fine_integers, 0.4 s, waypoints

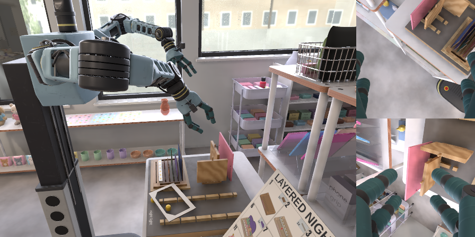R 510 -157 299, 56 9 -82, -81 -12 -57, 39, tips 19 -29 135, 19 26 135, -19 26 135, -19 -26 135. L 478 186 397, 36 -42 -83, -78 -62 -3, 112, tips 19 66 131, 19 -66 131, -19 -66 131, -19 66 131. Base. Camera 352 -891 637, 8 92 -39, 99 -10 -2
51002,-15705,29876,-19898,17155,-5249,3858,1866,-2859,13521,1857,2619,13518,-1857,2624,13484,-1857,-2614,13508,47829,18629,39657,25254,-12304,7750,11170,1857,6605,13107,1857,-6610,13104,-1857,-6609,13104,-1857,6607,13105,0,0,0

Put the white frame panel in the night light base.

51012,-15700,29883,-19899,17155,-5243,11170,1866,-6567,13147,1857,6589,13154,-1857,6586,13118,-1857,-6580,13142,47831,18622,39672,25252,-12304,7761,11170,1857,6612,13103,1857,-6616,13100,-1857,-6616,13100,-1857,6616,13100,0,-2,0
